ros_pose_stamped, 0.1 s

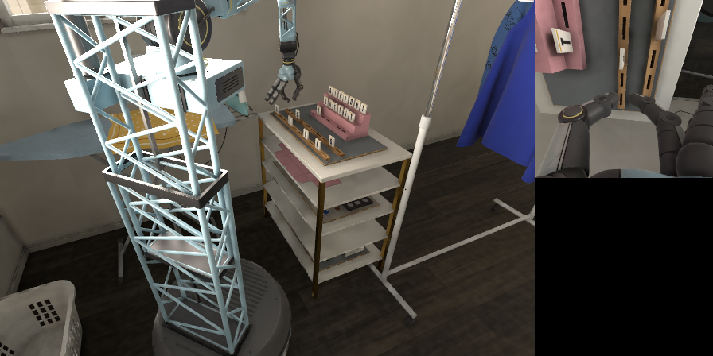R 889 21 120, 5 -4 -100, -73 68 -6, 15, tips 0 -20 176, 30 125 157, 0 18 178, -30 125 157. Base. Camera -605 -570 709, 73 37 -57, 43 -90 -4
pose: {position: {x: 0.8892, y: 0.0212, z: 0.1201}, orientation: {x: -0.397, y: 0.917, z: -0.027, w: 0.014}}
gripper: {position: 0.0149}
thumb: {thumb_x: 0.0000, thumb_y: -0.0203, thumb_z: 0.1757}
index: {index_x: 0.0303, index_y: 0.1247, index_z: 0.1570}
middle: {middle_x: 0.0000, middle_y: 0.0179, middle_z: 0.1785}
ring: {ring_x: -0.0303, ring_y: 0.1247, ring_z: 0.1570}
base: {forward: 0.0000, left: 0.0000, turn_left: 0.000}

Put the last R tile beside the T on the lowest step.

pose: {position: {x: 0.8853, y: 0.0742, z: 0.1093}, orientation: {x: -0.398, y: 0.918, z: -0.001, w: 0.001}}
gripper: {position: 0.0146}
thumb: {thumb_x: 0.0000, thumb_y: -0.0205, thumb_z: 0.1757}
index: {index_x: 0.0303, index_y: 0.1249, index_z: 0.1566}
middle: {middle_x: 0.0000, middle_y: 0.0181, middle_z: 0.1784}
ring: {ring_x: -0.0303, ring_y: 0.1251, ring_z: 0.1566}
